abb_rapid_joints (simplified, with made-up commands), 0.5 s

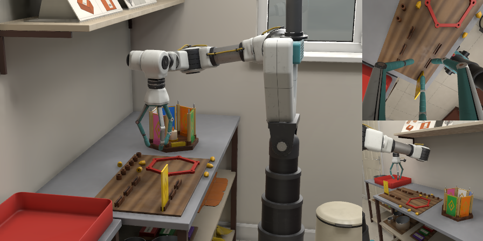R joints 79 15 -79 97 -102 99 76, 429 79 187, 0 0 -100, -100 -7 0, 57, tips 0 -34 199, 30 17 199, -30 18 199. Torso joints 361. Base. Camera -195 1854 793, 28 -92 -27, -96 -29 -1
MoveAbsJ [78.7,14.8,-78.7,97.4,-102.0,99.5,76.4], v10, fine, tool0;
g_MoveTo 56.5;
Set_thumb [0.0,-34.3,199.2];
Set_index [30.3,17.4,199.1];
Set_middle [-29.9,17.6,199.0];
Set_torso [361.4];
Set_base [0.0,0.0,0.0];

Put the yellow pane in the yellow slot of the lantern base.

MoveAbsJ [76.7,-2.1,-82.3,90.6,-105.4,98.1,86.3], v300, fine, tool0;
g_MoveTo 56.8;
Set_thumb [0.0,-34.4,199.1];
Set_index [30.7,18.0,199.0];
Set_middle [-29.8,17.4,199.0];
Set_base [0.0,-0.1,0.0];
